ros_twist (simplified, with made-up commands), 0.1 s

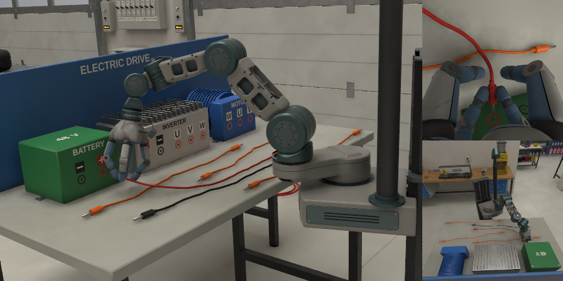R 672 181 912, 12 28 -95, 91 35 22, 30, tips 0 -30 158, 31 0 157, 0 19 157, -20 0 157. Base. Camera -110 1549 1431, 33 -90 -27, -94 -33 -6

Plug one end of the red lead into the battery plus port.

twist: {linear: {x: 0.044, y: -0.017, z: 0.000}, angular: {x: 0.00, y: 0.00, z: 0.00}}
gripper: {position: 0.015}
thumb: {thumb_x: 0.000, thumb_y: 0.000, thumb_z: 0.000}
index: {index_x: 0.000, index_y: 0.000, index_z: 0.000}
middle: {middle_x: 0.000, middle_y: 0.000, middle_z: 0.000}
ring: {ring_x: 0.000, ring_y: 0.000, ring_z: 0.000}
cmd_vel: {linear: {x: 0.000, y: 0.000}, angular: {z: 0.00}}
